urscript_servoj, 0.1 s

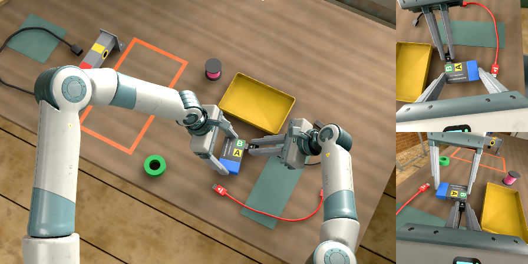R joints 79 0 -87 35 -49 75 -87, 711 143 21, -28 71 -65, 93 37 0, 19. L joints -61 146 33 101 132 -26 143, 650 193 23, 17 -40 -90, -92 -39 0, 99. Torso joints 654. Camera 84 -197 1734, 30 27 -92, 61 -79 -3
servoj([1.3780, -0.0023, -1.5151, 0.6096, -0.8557, 1.3081, -1.5210]) # right
rq_move(218) # right
servoj([-1.0656, 2.5500, 0.5675, 1.7670, 2.2995, -0.4542, 2.4974]) # left
rq_move(57) # left
set_torso([0.654])

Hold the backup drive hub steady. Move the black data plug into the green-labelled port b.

servoj([1.3774, -0.0092, -1.5146, 0.5905, -0.8544, 1.3188, -1.5300]) # right
rq_move(255) # right
servoj([-1.0970, 2.5519, 0.5750, 1.7507, 2.2935, -0.4557, 2.4733]) # left
rq_move(84) # left
